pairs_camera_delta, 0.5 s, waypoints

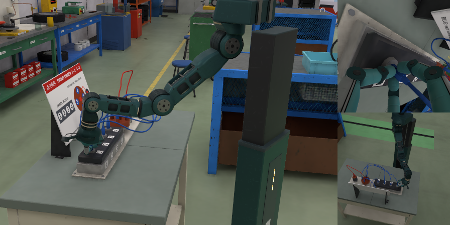R -320 140 1649, -11 51 85, 17 -84 52, 7, tips 0 -6 147, 13 8 151, -13 8 151. Base. Camera 1659, 3 -94 -34

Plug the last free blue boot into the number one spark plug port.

position x=+1 y=+1 z=+0 rotation rx=+0.1 ry=+0.0 rz=+0.1 grip=+6 thumb thumb_x=+0 thumb_y=-4 thumb_z=+0 index index_x=+3 index_y=+2 index_z=+0 middle middle_x=-3 middle_y=+2 middle_z=+0 | base forward=+0 left=+0 turn_left=+0.0
